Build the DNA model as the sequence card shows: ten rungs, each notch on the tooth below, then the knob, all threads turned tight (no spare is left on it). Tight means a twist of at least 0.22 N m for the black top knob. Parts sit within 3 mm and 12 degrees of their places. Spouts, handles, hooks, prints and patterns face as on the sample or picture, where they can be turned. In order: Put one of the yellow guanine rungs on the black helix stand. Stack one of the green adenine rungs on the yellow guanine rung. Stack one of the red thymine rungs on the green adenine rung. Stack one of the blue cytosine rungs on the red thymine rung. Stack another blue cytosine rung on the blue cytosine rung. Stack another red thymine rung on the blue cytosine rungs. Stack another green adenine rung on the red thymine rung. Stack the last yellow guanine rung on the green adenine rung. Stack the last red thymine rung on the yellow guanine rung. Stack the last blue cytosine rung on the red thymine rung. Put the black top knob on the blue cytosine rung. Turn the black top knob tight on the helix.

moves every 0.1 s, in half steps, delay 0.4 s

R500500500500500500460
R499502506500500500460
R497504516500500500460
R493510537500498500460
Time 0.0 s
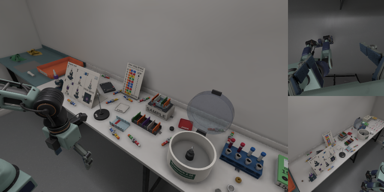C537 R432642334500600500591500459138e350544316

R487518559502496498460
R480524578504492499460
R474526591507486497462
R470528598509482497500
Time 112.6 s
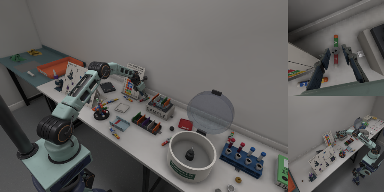C537 R502704529532589532570500429041e439601440

R505518505
R502508502
hold
hold
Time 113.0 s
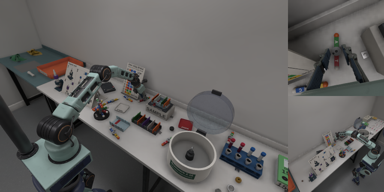C537 R503711530533589532570500429041e440607442

R500500500500500500477
hold
hold
hold
hold
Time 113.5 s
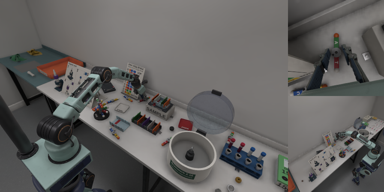C537 R503712530533589532570500429041e441608442

hold
hold
hold
R498488500
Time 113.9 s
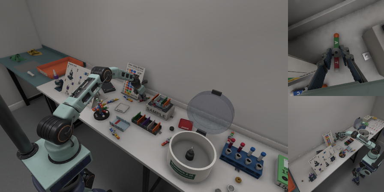C537 R503712530533589532570500429029e441609442

R495474495
R480454484
R466440472500502500500
R450430463500506500500
R437426454498512500500
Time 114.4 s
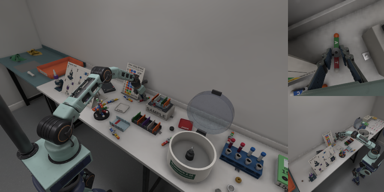C537 R503710530533589532570500429029e440606441

R430428449498522500500
R426430448498530500500
R426432450498534500500
R425434452498534502500
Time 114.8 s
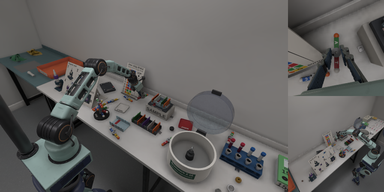C537 R495697524534589532568501427029e430588436

R423434452498534502500
R421434453498534500500
R420434457498532500500
R420434459496532499500
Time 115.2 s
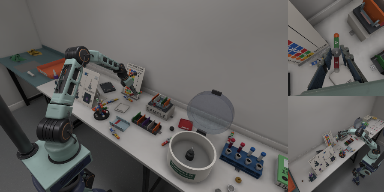C537 R479682513540589524551501414029e410574430

R418434459498534500500
R418436461498534500500
R415440464498534500500
R409442465498534500500
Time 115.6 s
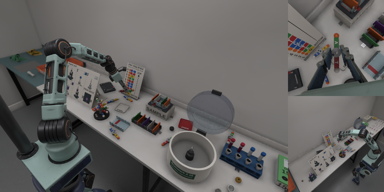C537 R460666502544589513526501403029e395566422

R405448465498534498500
R405458463498532498500
R411484466498524500500
R424506472498516500500
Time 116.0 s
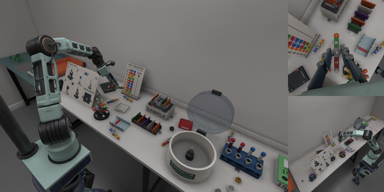C537 R441653493545589502502501400029e385561413

R448518483
R475520491
R492514497
hold
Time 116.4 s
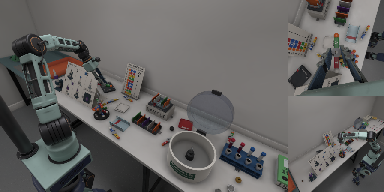C537 R425648486546589494485501401029e377560408

hold
hold
R497506491
R491512484500500502500
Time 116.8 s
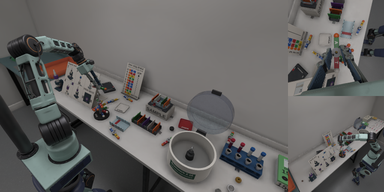C537 R419652484546589492483500401029e376561408

R489516482
R491520484
R496522489
R499518496
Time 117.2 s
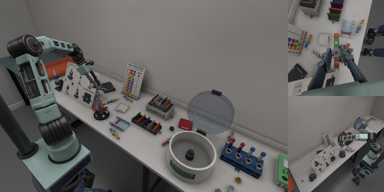C537 R419653483545589492483500401029e376560407

R500516500
R500512500
R500512502
hold
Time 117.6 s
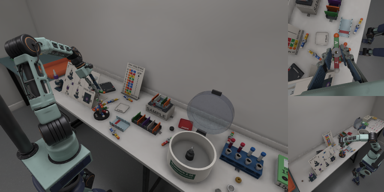C537 R417657480545589492483500401029e375560406

hold
R502500502502500500500
hold
hold
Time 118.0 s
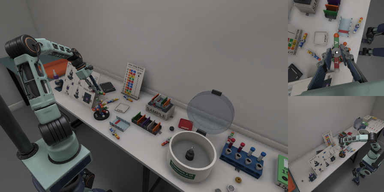C537 R417659480545589492483499401029e375560407

R502506502
R500518502
R500536502
R502552502
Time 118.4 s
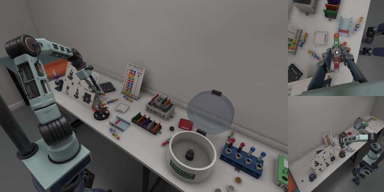C537 R417659480544589492483500401029e375560407

R502562502
R502562502
R502552502
R502536502
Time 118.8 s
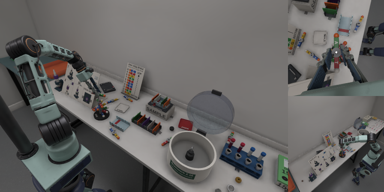C537 R417668480545589492483500401029e373563409

R500524502
R500514502
R502506502
R502502502
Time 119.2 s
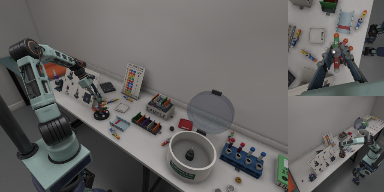C537 R417677480545589492483500401029e371567414

hold
hold
R500500500
hold
hold
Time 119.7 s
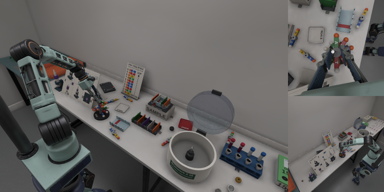C537 R417679480545589492483500401029e371567415

hold
R500500502500500500514
hold
hold
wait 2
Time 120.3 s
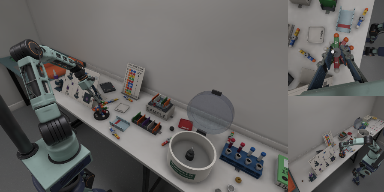C537 R417679480545589493483500401029e371567414

hold
R502492500
R502478500500500500504
R504454501
R508436499
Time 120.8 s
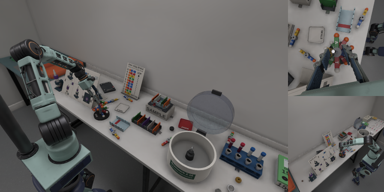C537 R417679480545589493483500401043e371567414

R523426496500502502500
R540426493501506504500
R556452482501514508500
R566482471502520511500
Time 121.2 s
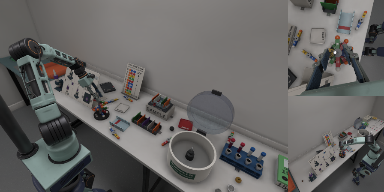C537 R419668480544589493483500401047e373564411

R571512456503526515500
R567532441505528517500
R559546431507528518500
R550554426509528518500
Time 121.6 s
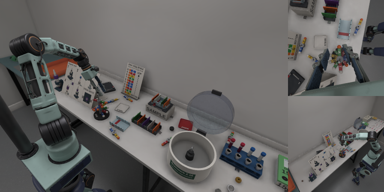C537 R431660475537592490472501404047e382558407

R540560422509528516500
R530560422509528516500
R524564421511530516500
R520564424512530514500
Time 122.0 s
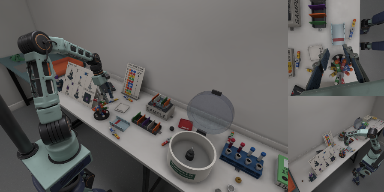C537 R443669462523597488454500411047e391555405

R517570428512528514500
R514574433512526512500
R512570447510522510500
R507562461507516507500
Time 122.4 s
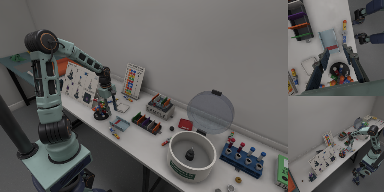C537 R449683445509599493436501423047e400553403

R506546479504508503500
R504530489
R501514496
hold
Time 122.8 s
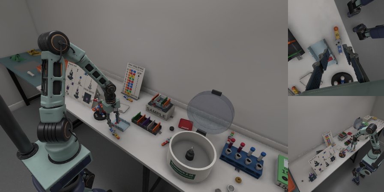C537 R451698434501600500424500435047e410555407

hold
hold
R498510500500502500500
R496524497500504500500
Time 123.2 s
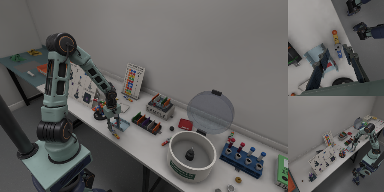C537 R452702432501600500424501436047e413557409

R495540495500504500500
R497548495
R500542498
R500528500
R500512500
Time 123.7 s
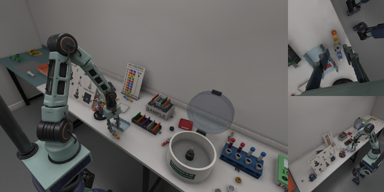C537 R451706432501600500422501437047e416559412

R500504500
hold
R500500500500500502472
hold
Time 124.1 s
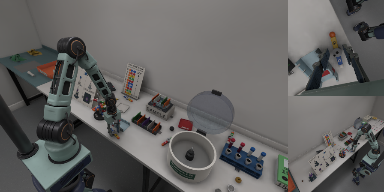C537 R451714432501600500422501437047e420563416

R500500500
hold
hold
hold
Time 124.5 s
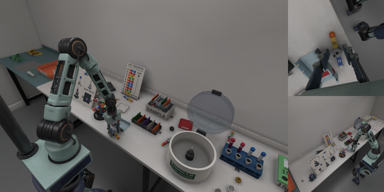C537 R451714432500600500422500437033e421563416

hold
hold
R500488502
R499474504
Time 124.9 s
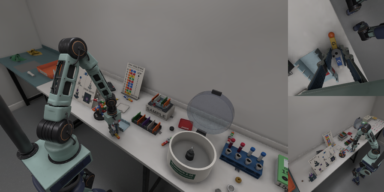C537 R451714432500600500422500437028e421563416

R496450511500496498500
R492430521500488498500
R489418528500478500500
R488416534498468502500
R485418538498462500500
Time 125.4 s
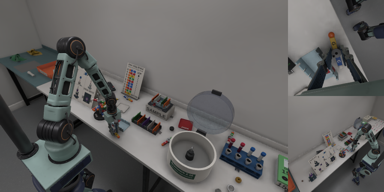C537 R451710432500600500422500437027e416560413

R482418542500460500500
R480416541500460500500
R480418543500462500500
R476422544500462500500
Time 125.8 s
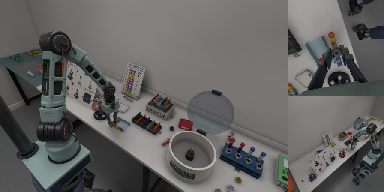C537 R448690440501600500438500421027e407552401

R473424546498462502500
R473424548498462502500
R471426550500462500500
R466430551500462500500
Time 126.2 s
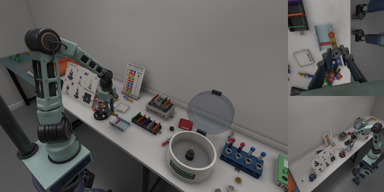C537 R444674448501600501460501408027e405548390

R461436556500462500500
R458448564500460500500
R456466565500462502500
R457494559500470502500e480514543
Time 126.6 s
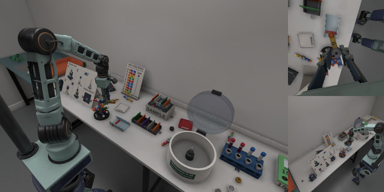C537 R438658457501600500487500401027e404547387

R465518551502478500500
R476526532502488500500
R489524516
R497514506
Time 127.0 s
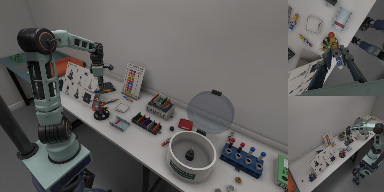C537 R427648472501600499518499402027e401549394

hold
R500500498
hold
R500502502
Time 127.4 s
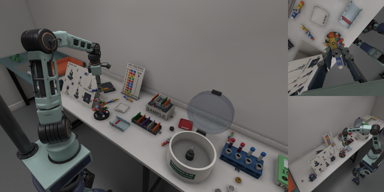C537 R424653477501600500523500403027e399551399

R492504509
R483510513
R479516517500498498500
R479520517
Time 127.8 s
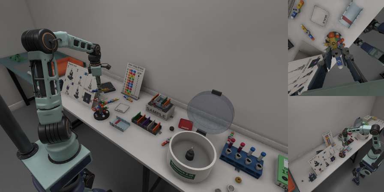C537 R424653477500600500523500403027e399551399

R488520510
R498520502
R500518498
R502516500
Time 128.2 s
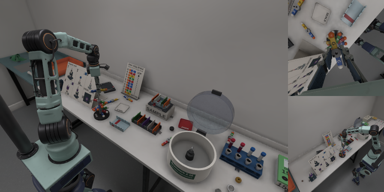C537 R419657480501600500524500403027e397552402

hold
hold
hold
R502508500
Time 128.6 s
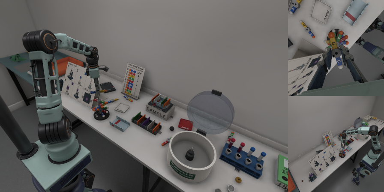C537 R419660480501600500524500403027e397553403

R500522500
R502544500
R502558500
R502556500
R502544500
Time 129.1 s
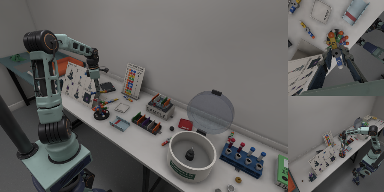C537 R419662480501600500524500403027e397554404

R502528500
R502518500
hold
hold
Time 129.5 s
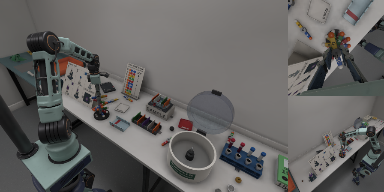C537 R419674480501600500524500403027e397556409

R502506500
R502504500498502498519
R502502500
hold
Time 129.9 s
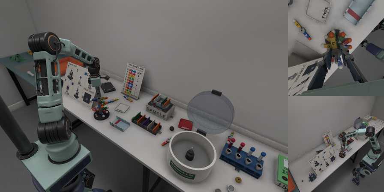C537 R419675480501600501524501403027e397557410

hold
hold
hold
hold
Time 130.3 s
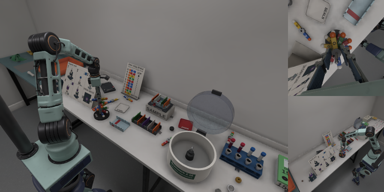C537 R419675480501600501523500403046e396557410

hold
R504490501
R510478502
R530468501
R555464500500498500500
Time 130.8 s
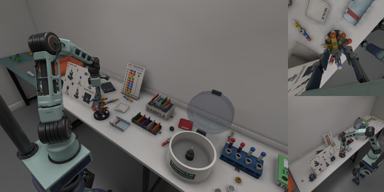C537 R419675480502600500523500403047e396557410

R581468492501498496500
R597478483502498490500
R601490471502496486500
R600498465504494487500
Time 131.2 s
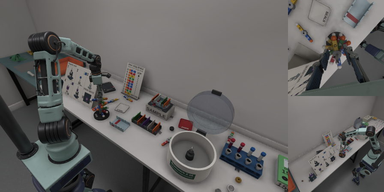C537 R428668480502600501524500403047e399556408

R598504461504494487500
R597508458503496484500
R596512454503496484500e512496492
R594514452505494485500
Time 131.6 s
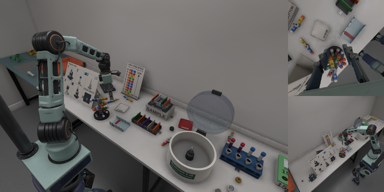C537 R447666475510599503526500404047e404554405

R592518450505494485500
R590520449505496485500
R588520449504496487500
R588522449504496487500
